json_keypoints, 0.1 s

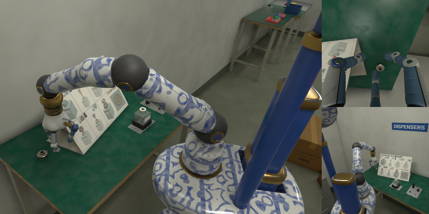R 597 -20 108, -1 0 -100, 79 61 -1, 51, tips 0 -33 147, 29 17 147, -29 17 147. Base. Camera 226 635 792, 1 -82 -57, -99 -8 10
{"arm": {"points": [597.9, -20.0, 228.5, 568.5, -41.5, 108.8, 624.5, 1.7, 108.2], "thumb": [0.0, -33.4, 146.7], "index": [28.9, 16.8, 146.5], "middle": [-28.8, 16.8, 146.6]}, "base": [0.0, 0.0, 0.000]}

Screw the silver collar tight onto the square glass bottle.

{"arm": {"points": [648.3, -25.6, 222.8, 618.5, -45.1, 102.8, 677.4, -5.7, 102.7], "thumb": [0.0, -33.2, 146.7], "index": [29.0, 16.8, 146.4], "middle": [-28.8, 16.6, 146.6]}, "base": [-0.1, 0.0, 0.000]}
